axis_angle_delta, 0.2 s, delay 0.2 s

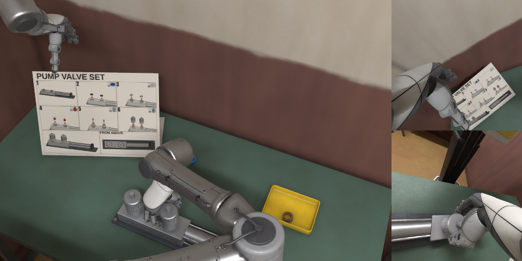R 459 -350 113, 18 -22 -96, -63 72 -29, 48, tips 13 19 134, 25 83 135, 6 84 135, -11 46 60. L 695 -45 480, 0 0 -100, -100 0 0, 104, tips 9 10 133, 25 -112 135, 6 -113 135, -11 -113 131. Camera -149 -529 1227, 64 10 -76, 15 -99 -1

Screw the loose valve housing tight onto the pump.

right position: 0.1 0.0 0.0; rotation: 0.00 -0.02 -1.00 52.0; gripper: 3.3; thumb: 0.3 4.4 -1.5; index: -0.2 -2.4 -0.6; middle: 0.0 -2.4 -0.8
left position: 0.0 0.0 0.0; rotation: -0.65 -0.73 0.21 0.1
